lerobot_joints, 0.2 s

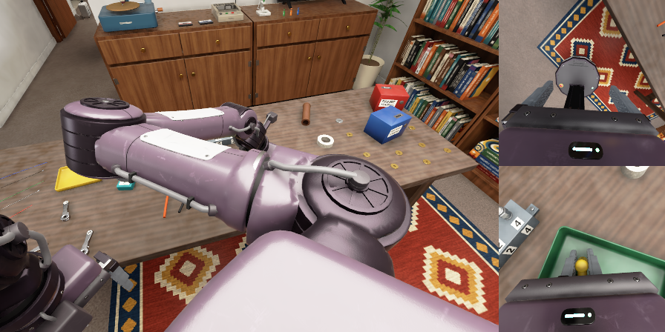R joints 92 -8 116 111 33 -10 87, 302 -597 25, -2 -53 -84, -100 5 0, 19. L joints 138 9 -107 121 -56 35 -154, 305 -21 211, 0 0 -100, 0 -100 0, 110. Torso joints 677. Camera 83 -62 592, 32 -61 -73, -88 -47 0
{"right_j1.pos": 92.1, "right_j2.pos": -8.4, "right_j3.pos": 116.0, "right_j4.pos": 111.3, "right_j5.pos": 32.9, "right_j6.pos": -10.2, "right_j7.pos": 87.1, "right_grip.pos": 17, "left_j1.pos": 137.7, "left_j2.pos": 8.6, "left_j3.pos": -107.1, "left_j4.pos": 121.1, "left_j5.pos": -56.1, "left_j6.pos": 35.5, "left_j7.pos": -153.9, "left_grip.pos": 100, "t1.pos": 676.7}

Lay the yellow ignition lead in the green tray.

{"right_j1.pos": 91.9, "right_j2.pos": -8.0, "right_j3.pos": 116.2, "right_j4.pos": 110.9, "right_j5.pos": 33.0, "right_j6.pos": -10.1, "right_j7.pos": 87.0, "right_grip.pos": 0, "left_j1.pos": 137.7, "left_j2.pos": 8.6, "left_j3.pos": -107.1, "left_j4.pos": 121.1, "left_j5.pos": -56.2, "left_j6.pos": 35.5, "left_j7.pos": -153.9, "left_grip.pos": 100, "t1.pos": 676.8}
